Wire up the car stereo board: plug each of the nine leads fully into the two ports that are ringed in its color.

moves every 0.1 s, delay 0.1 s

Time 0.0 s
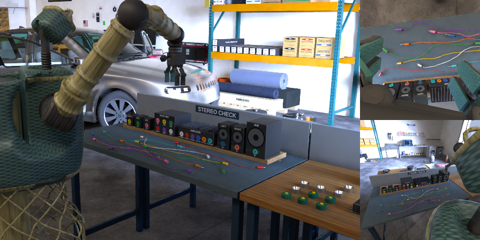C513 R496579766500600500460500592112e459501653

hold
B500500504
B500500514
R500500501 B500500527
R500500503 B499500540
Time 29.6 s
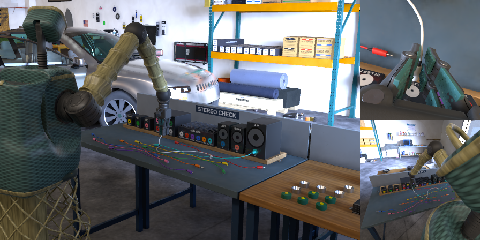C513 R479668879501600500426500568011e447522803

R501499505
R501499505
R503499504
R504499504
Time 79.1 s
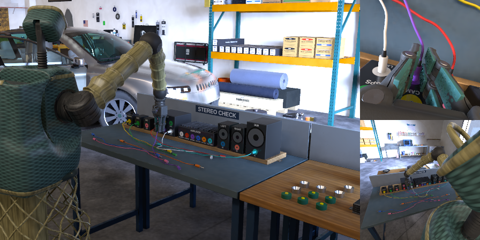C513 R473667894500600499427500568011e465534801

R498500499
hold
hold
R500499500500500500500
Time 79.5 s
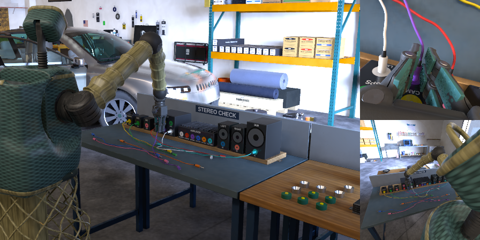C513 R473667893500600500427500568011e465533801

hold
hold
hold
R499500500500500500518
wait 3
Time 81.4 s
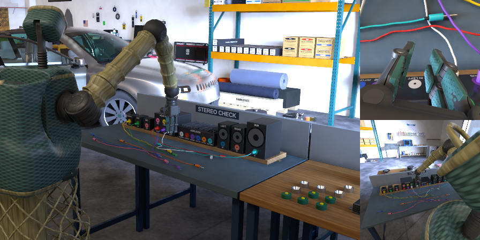C513 R493660863500600501457499590029e472518780

R536504462500516500500
R536504462500516500500
R537504461499516500500
R536503462499516499500e512499481
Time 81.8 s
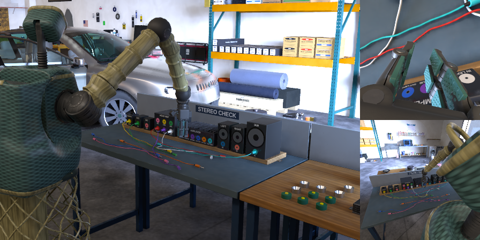C513 R509662846500600501481499598029e478516770

R536504462499517499500
R536505463500517500500
R537505463500516500500
R538506464499516499500
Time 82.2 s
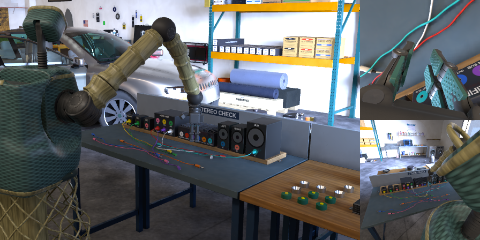C513 R525664829500600500506500600029e484516761

R538507466499516499500e514507487
R539509468499516499500e517511486
R538511471500515500500e516513490
R534512478500513500500e514514495
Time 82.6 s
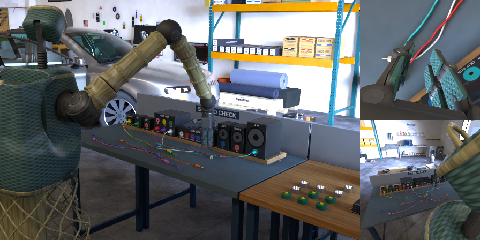C513 R542667814500600500530500595029e490519754

R527511486499510499500e512513498
R518508492499507499500e508510500
R510504496500504499500e503506501
Re500502501
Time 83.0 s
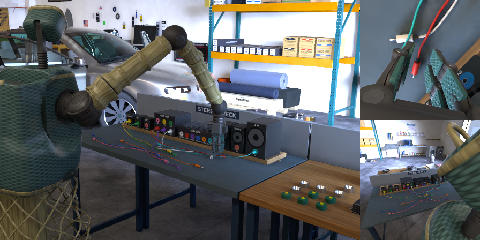C513 R555672807500600499545501589029e496525752

R500500500
hold
hold
R500502500501499501492
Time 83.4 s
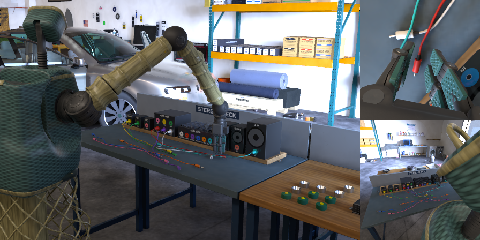C513 R556673806500600500546500589029e496526753

R500504499502497503500
R500509498502495505500
R500512499503494506500
R499511500502496504500
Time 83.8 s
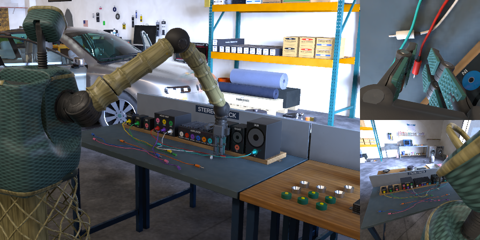C513 R556675806496600502543500590021e500529749

R499507500
hold
R498500501
R499500500500500500478
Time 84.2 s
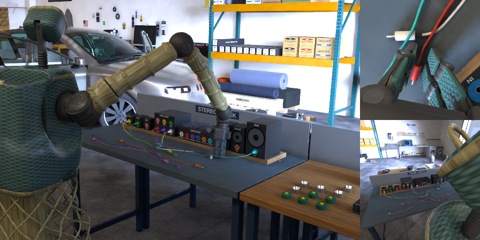C513 R556678806492600503539500592021e503532746

hold
hold
hold
hold
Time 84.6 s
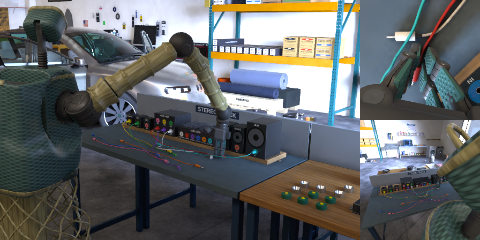C513 R556679806492600503539500592011e503532747

hold
R496496501
R492491502500499500500
R486484504500494499500
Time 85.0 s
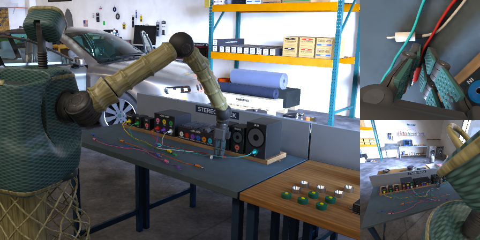C513 R555678806492600503539500592011e503532746

R480478506500488499500
R475474510500484499500
R471474513499483499500
R470478517499482499500e487483501
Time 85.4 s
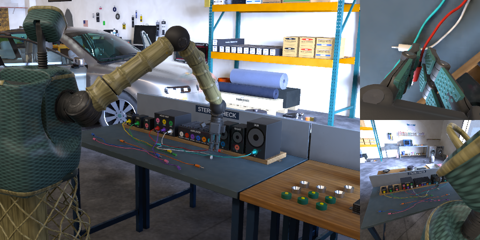C513 R547670809494600502524499597011e498524745

R470483521500482500500
R471489524500482500500
R472494527500482499500
R471498530500482499500
